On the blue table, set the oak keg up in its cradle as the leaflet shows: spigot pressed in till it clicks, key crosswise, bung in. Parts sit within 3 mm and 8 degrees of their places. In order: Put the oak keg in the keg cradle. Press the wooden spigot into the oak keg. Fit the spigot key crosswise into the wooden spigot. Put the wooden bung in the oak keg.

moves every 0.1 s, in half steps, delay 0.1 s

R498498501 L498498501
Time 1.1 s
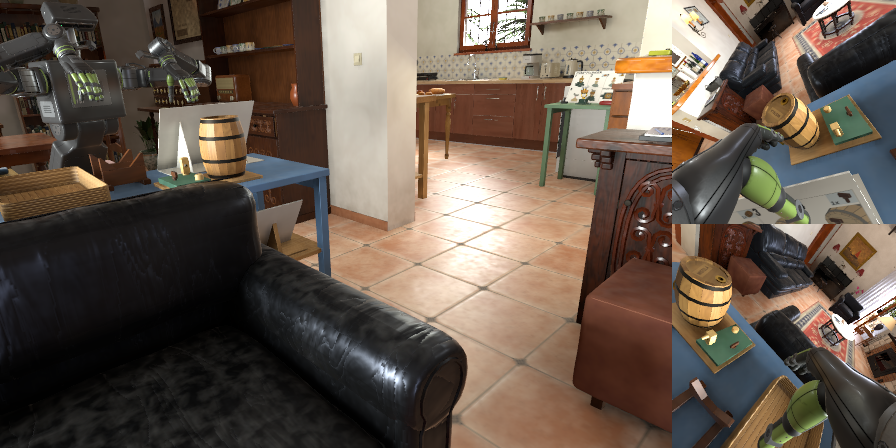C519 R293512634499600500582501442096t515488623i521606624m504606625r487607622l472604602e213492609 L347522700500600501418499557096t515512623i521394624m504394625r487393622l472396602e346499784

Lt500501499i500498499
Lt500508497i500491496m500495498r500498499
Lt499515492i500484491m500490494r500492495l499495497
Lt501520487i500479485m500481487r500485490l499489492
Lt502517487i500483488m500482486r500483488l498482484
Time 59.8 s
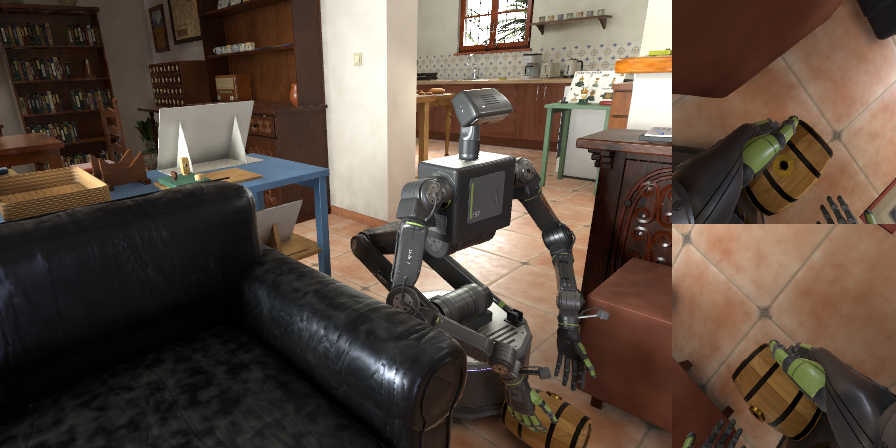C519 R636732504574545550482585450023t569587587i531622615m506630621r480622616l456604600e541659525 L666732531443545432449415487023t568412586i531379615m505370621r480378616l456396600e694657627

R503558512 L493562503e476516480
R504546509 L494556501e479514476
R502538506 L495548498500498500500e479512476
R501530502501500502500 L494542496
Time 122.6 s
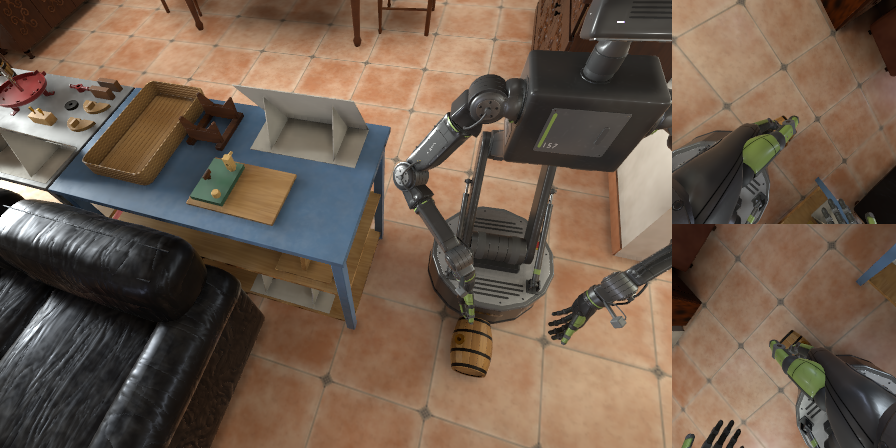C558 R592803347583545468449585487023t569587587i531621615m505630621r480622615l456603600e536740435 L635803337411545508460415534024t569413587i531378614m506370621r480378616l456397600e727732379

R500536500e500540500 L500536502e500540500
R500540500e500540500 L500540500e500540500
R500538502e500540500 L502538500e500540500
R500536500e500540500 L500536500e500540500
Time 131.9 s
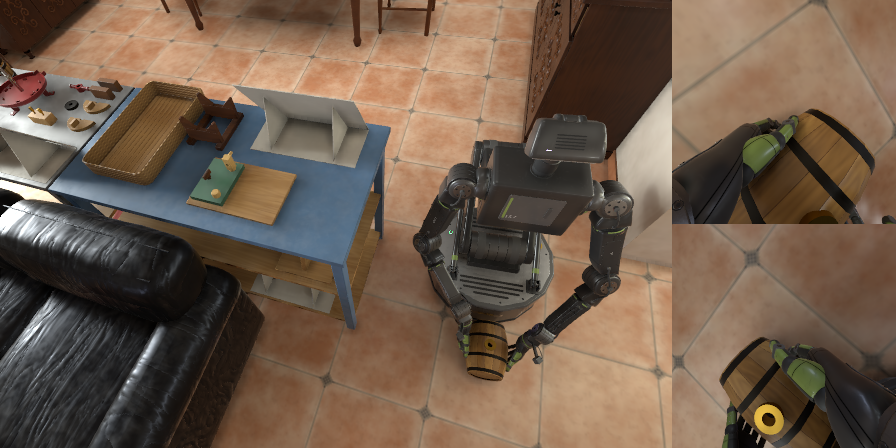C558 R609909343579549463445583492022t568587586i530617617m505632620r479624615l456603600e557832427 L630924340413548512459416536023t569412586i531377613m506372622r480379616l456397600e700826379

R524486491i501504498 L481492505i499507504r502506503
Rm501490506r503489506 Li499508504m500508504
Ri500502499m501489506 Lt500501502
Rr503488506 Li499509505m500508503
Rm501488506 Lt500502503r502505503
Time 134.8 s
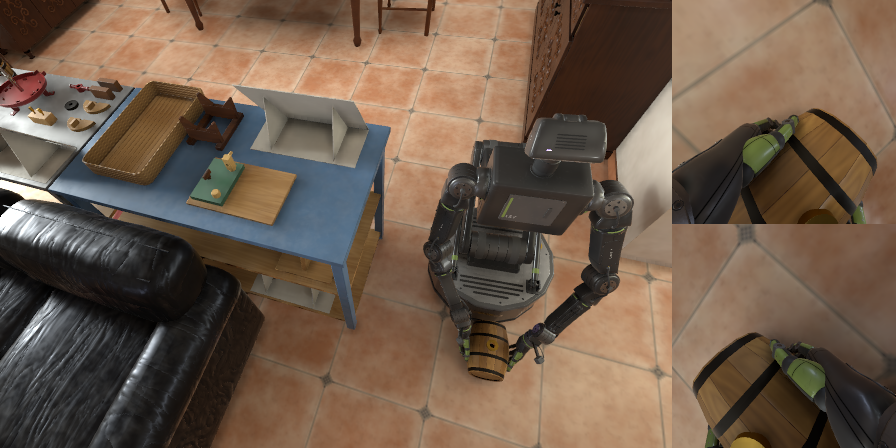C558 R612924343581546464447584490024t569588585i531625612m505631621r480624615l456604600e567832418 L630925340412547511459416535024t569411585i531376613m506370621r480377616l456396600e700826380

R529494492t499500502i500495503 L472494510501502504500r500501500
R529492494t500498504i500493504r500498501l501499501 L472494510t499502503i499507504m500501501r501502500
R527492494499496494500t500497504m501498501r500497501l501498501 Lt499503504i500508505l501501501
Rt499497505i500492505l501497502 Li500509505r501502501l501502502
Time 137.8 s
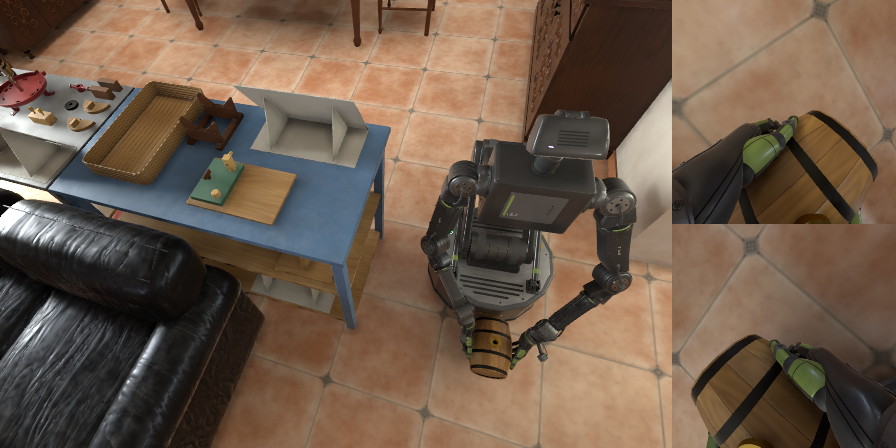C558 R613913343580548463446584492023t568588587i531622614m505631621r480622616l456604601e564827423 L630913340413548508457416534023t568412587i531378614m506370621r481378616l456397600e707819379

R534444491e508460489 L462446510t503509507e486462496
R534440489t502492507e505458491 L462442510t502508507e488460496
R534434491r500499501e503458492 L464436511t503509507i500514506r499502501e495458495
R536434491e503458494 L464436511t502508507e495458495
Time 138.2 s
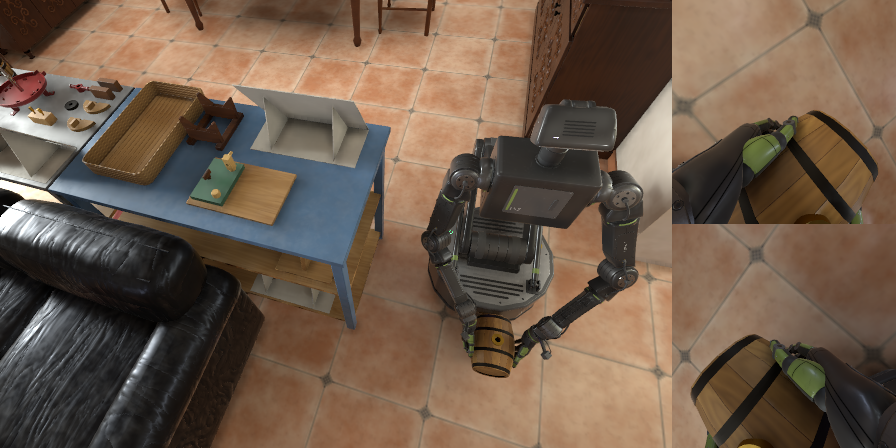C558 R613903343580548463446584492023t568588586i531622614m505631621r481622615l456603600e564819423 L630903340413548509457416534023t568412586i531378614m506370621r480378616l456397600e708810379

R534442491e508458489 L464442511e488460496
R534444491e508458489 L464446511t503509507r500501501e486460496
R534444491t502492507i499486506e508458489 L462446510t502507507e487460494
R534444491e508458489 L462444510e487460494
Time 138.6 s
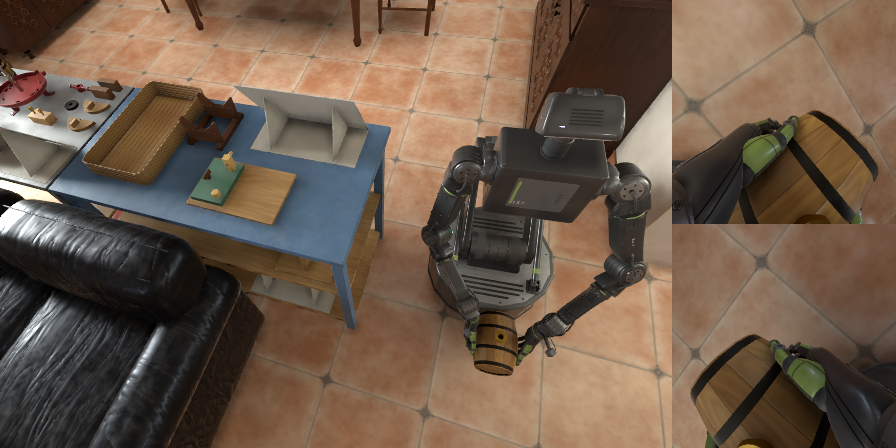C558 R613893343579548463446584492023t568588586i531622614m505631621r481622616l456603600e563809424 L630894340413548508457416534023t568412586i531378614m506370621r480378616l456397600e708801379

R534448491e510458487 L464448511e484462496
R536444491l500497501e510458487 L464448511t503509507e486460496
R536442491r499500500e508458489 L464444511e488460496
R534444491i498486507e508458489 L464446511e486462496
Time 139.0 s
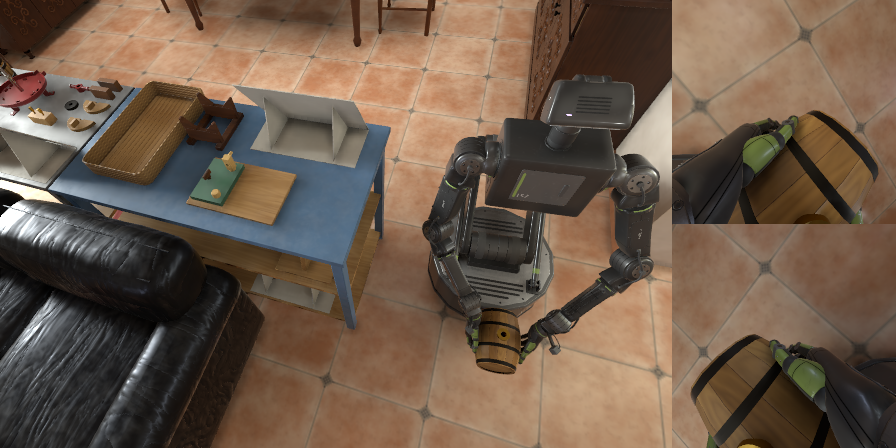C558 R613884343579548463446584492023t568588587i531622614m505631621r480622616l456603600e563800424 L631885340413548508457416534023t568412586i531378614m506370621r480378616l456397600e708792379

R534444491e508458489 L462446510r501501500e486460496
R534444491e508458489 L462444510e487460494
R534446491t503491507e510458487 L464446511i500513507e487460494
R534444491l501497502e508458489 L464444511t503509507e486460496
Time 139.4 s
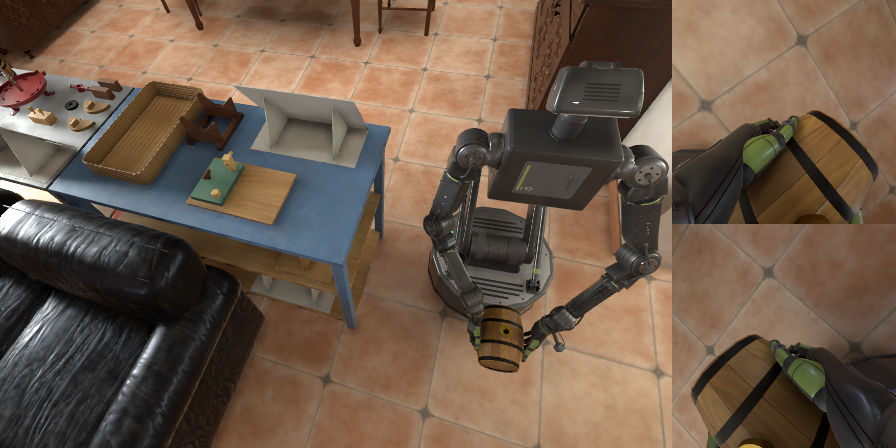C558 R613875343579548463446584492023t568588587i531622615m505631621r480622616l456603600e564791423 L630876340413548509457416534023t568412586i531378614m506370621r480378616l456397600e708783379

R534442491r501499501e508458489 L462444508e486460496
R534444491e508458489 L464446511i499514506e487462494
R536446491t504491507i499485506e510458487 L464446511l500503502e487460494
R536444491l501496502e508458489 L464444511e487460494
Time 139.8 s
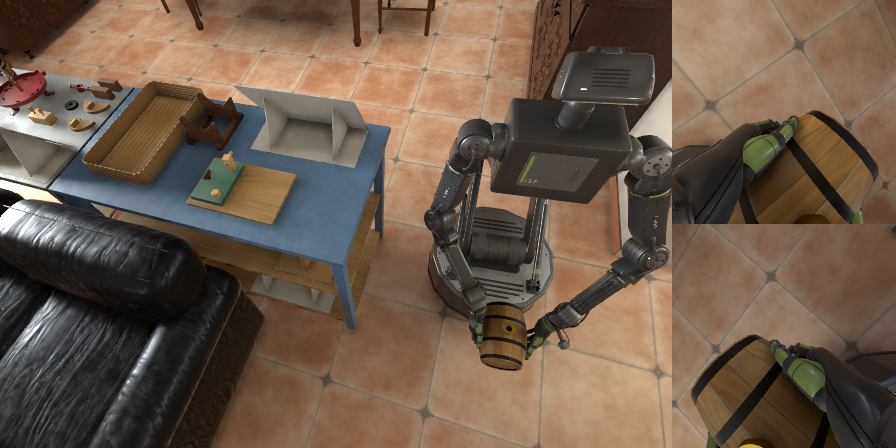C558 R613866343579548463446584492023t568588587i531622615m505631621r480623616l456604600e564782423 L631867340413548508457416534023t568412587i531378615m506370621r480378616l456396600e708774379

R534442491e508458489 L462444510e486460496
R534444491t503490507e508458489 L462446510e484462496
R534448491t503490507e510460487 L462448512t504510507e484462496
R536444491r500499500e508460489 L464446511e489462494
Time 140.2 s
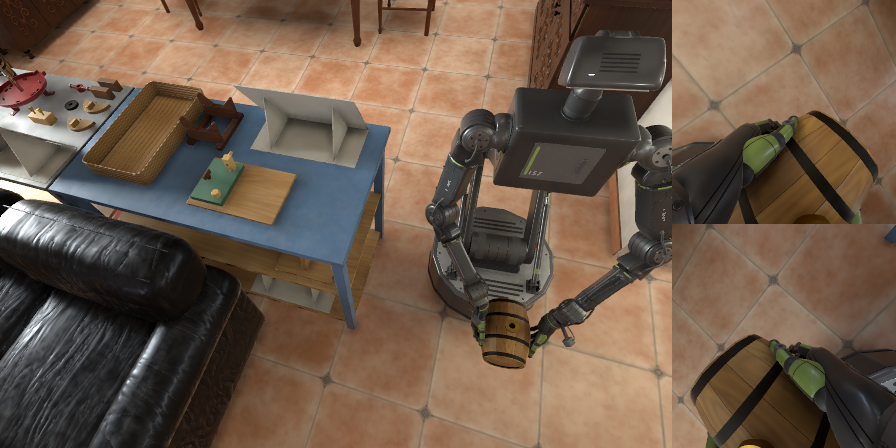C558 R613857343579548463446584492023t569588587i531622614m505631621r480622616l456603600e564773423 L630858340413549509457416534023t568412587i531378615m506370621r480378615l456396600e708765379

R536442491e508460489 L464446511t504510506e487462494
R536442491e508458489 L464444511i499514505l501504501e486460496
R534446491i498486506l501497502e510458487 L462446512t504509506r500501501e484460496
R534446491t503491506e510458489 L462446512t506511507e485462494
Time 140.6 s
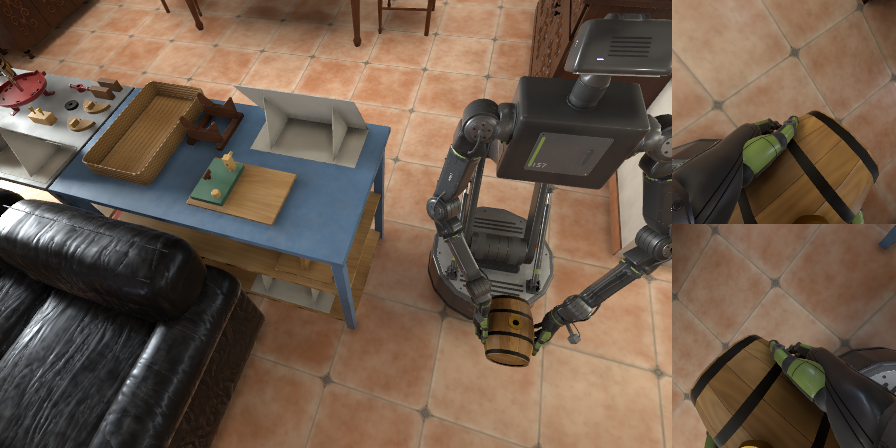C558 R613848343579548463446584492024t569587587i531621615m505631621r480622616l456603600e564764423 L631849340413548508457416534024t569413586i531379614m506370621r480378616l456397600e708756379

R534444491e508460489 L462446510t507511507e487462494
R536444491t503492506e507460491 L464446511t506510507e487462494
R536444491t504491507e508460489 L464446511t503508506i498513506l500503502e486462496
R534446491e508460489 L464446511t501507506e486462496
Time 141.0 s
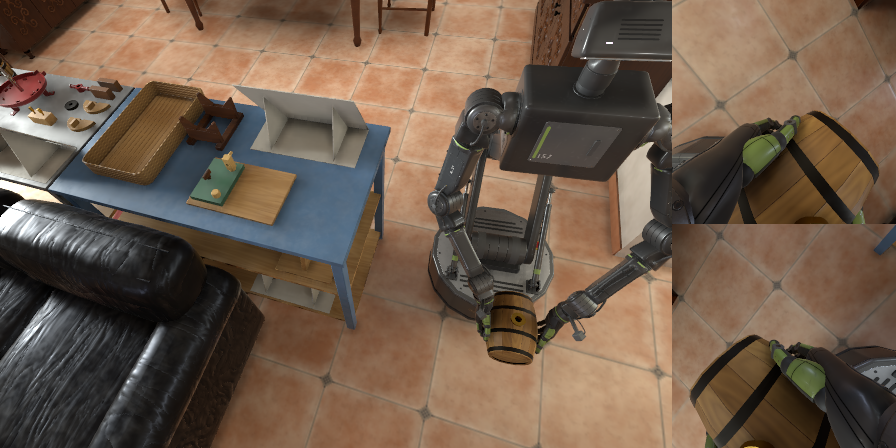C558 R613839343579548463446584492024t569587586i531621614m505631621r480622616l456603600e564755423 L631840340413548508457416534024t571414587i531379614m506370621r480378616l456397600e708747379

R534444491e508460489 L462446512t500506506e486462496
R533444493t503492506e508460489 L462446512t501507506i499513506l501504502e487462494
R533444493e508458489 L464446513t501507506e487460494
R534444491t502493506e508458489 L464446513t501506506e486460496
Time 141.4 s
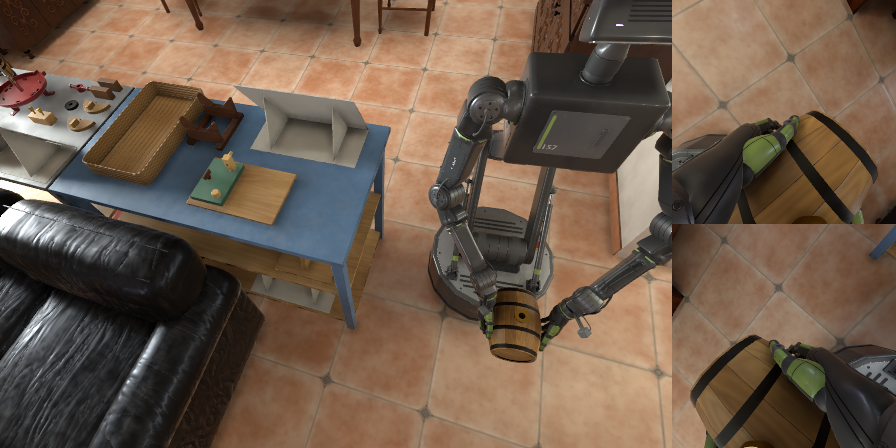C558 R613831343580548463446584492024t569587587i531621615m505631621r480622616l456604600e563747424 L630831340413548509457416534024t570413586i530378614m506370621r480377616l455396600e708738379

R534444491e510458489 L464446511t500506506i500513507r500502500e486460496
R534444491t501494506l502497501e510458489 L464446511t500505506e484460496
R534448491i498487506e510458485 L464450511t499505506e483462495
R534454491t500495506r500500501e513458484 L464456511t499505506r500502501l502504503e479462495
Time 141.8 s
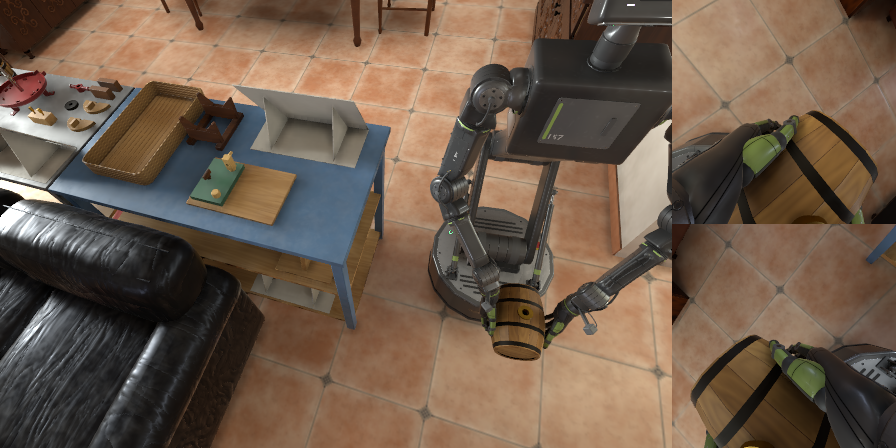C558 R613822342580548463446584492024t569587587i531622614m505631621r480622615l456604600e564738423 L630823340413549509457416534024t569413586i530378615m506370621r480378615l455396600e707729379

R533460493t500495505e513466484 L464462513t498505506i500514506e481470495
R533468493l501496502e510478487 L464468513t498504506e484482496
R534474491r500498501e510490489 L464476511t497503506r501502502e486492496
Rt500495505l501495503e510496489 L464480511i501514506
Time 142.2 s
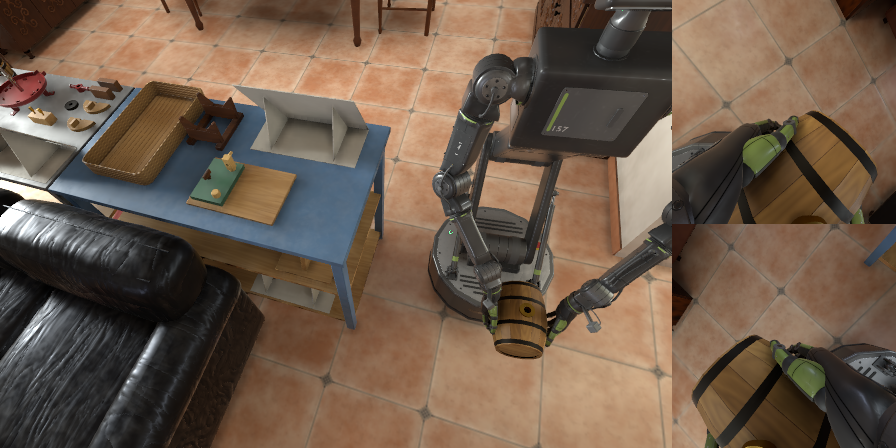C558 R613818342580548464446584492024t568588586i530622614m505631621r480624616l456604599e564732423 L630819340413549509457416534023t568412586i530378615m506370621r480378615l455396600e706724379

Rt499496505i499485507 Ll502504502
Rt498497505i500485507r501497501
Rt498497505
Rt498497505l502494503 Li502515506l503505502
Lt497503505
R532476489 L462478508
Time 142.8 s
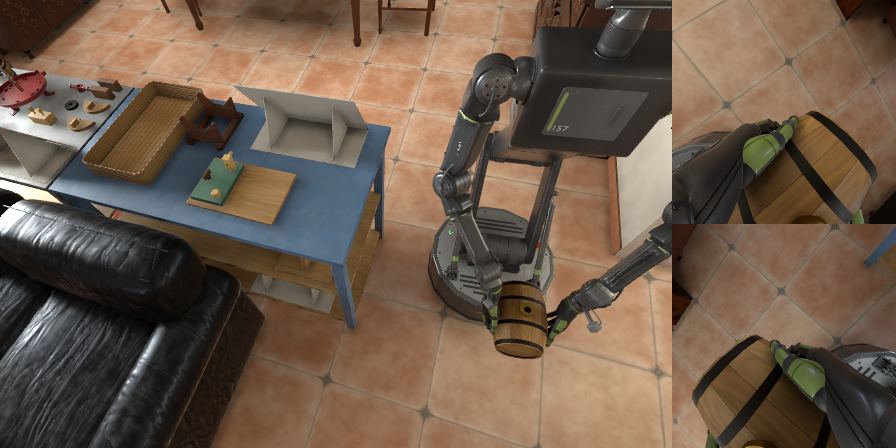C558 R613818342580548464445583492023t567588586i530622614m505631621r480623615l456604600e564732423 L630819340413549509457416534023t569412587i530378614m506370621r480377616l456397600e706724379

R528468486l502494503 L461468504l502504502
R523456481i501484507r501497501 L460458498i502514506
R520448477l502494504 L458450494501506508500r501503501
R519438470 L457438487
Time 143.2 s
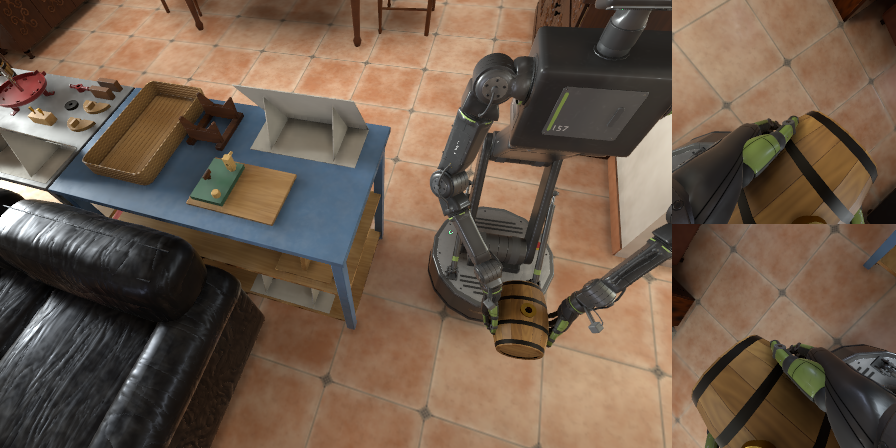C558 R611813340580548464446583492023t567588587i530622615m505631621r480622615l456603600e561732423 L629813338413549509457416534023t569412587i531378615m506370621r480378616l457397600e709723378

R517430466t498498504 L454430485t496502505i502514506
R514424464497494491500i501485506 L452426485501504508500l501504503
R513422466 L452424485503504509500e500482472
R514420464497494491500 L452422483e497478467
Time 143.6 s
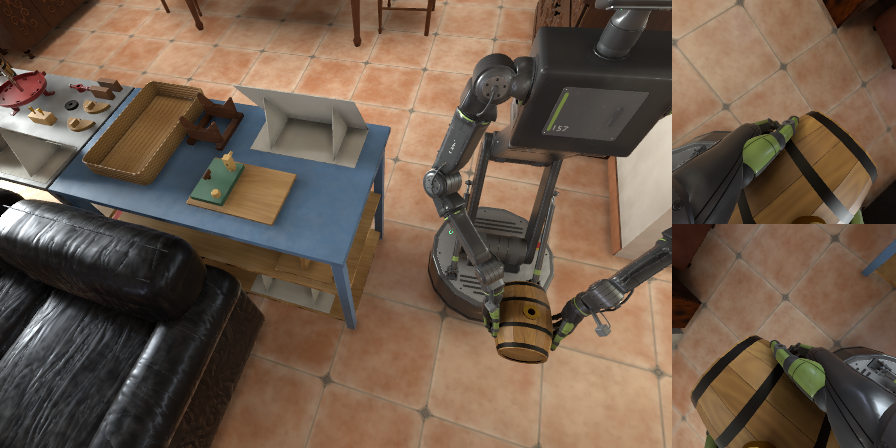C558 R608800334580549464446583492023t567588587i530621615m505631621r480622615l456604601e556730421 L626800332413549509456416533023t568412587i531378614m506370621r481378615l456396600e712719374

R516422464t498498503r500498502l502495502 L454422483
R514420464497494491500 L454422483503506509500t496502504r500503502
R513420466t499498503 L454424483l501505502
R511420465t500497503 L454422483
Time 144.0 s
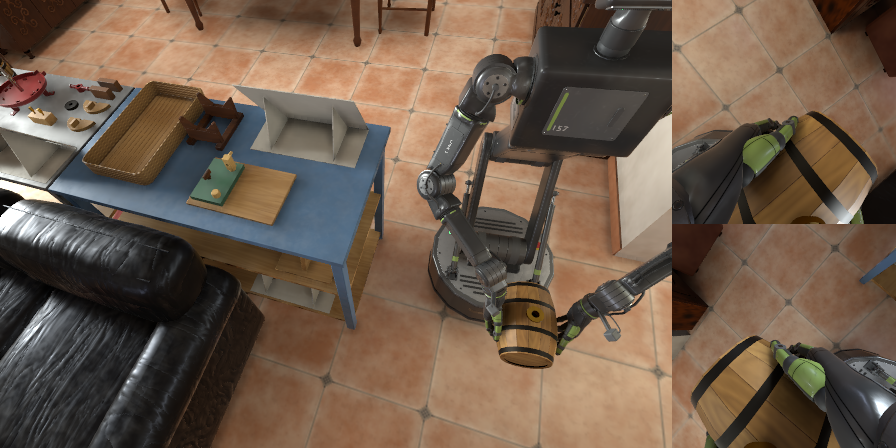C558 R605786328580549465446584493022t567588587i531621615m505631621r480622616l456604600e551726417 L622787326413549509456416532023t568412587i531378615m506370621r481378616l456396600e713715368

R513422468498494490500 L456424485t496501504l501505502
R513422468i501486506l503494503 L456424485503506509500t495500504
R511422465497494491500 L456422483i501514506e483478467
R511422467t499498503l502494503 L456424483503504509500t496501504e483476467
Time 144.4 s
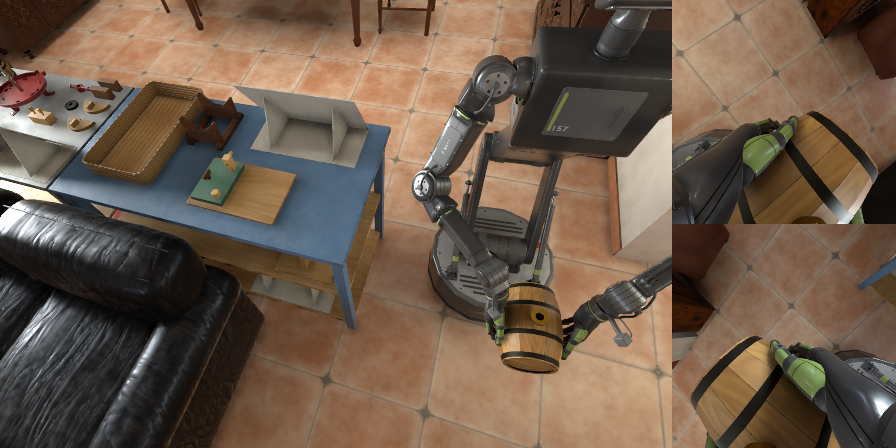C558 R602772322581549466446584493023t567588587i531621615m505631621r480622616l456604600e547722412 L619773320414549509455416532022t567411587i531378614m506370621r480378616l456397600e712710363

R511422469497496491500 L458424485r500502502
R512422472t498499503l502493503 L459422488i500514506
R514420474497494491500 L463420490t498502503
R515418478l502493504 L466420495503506509500
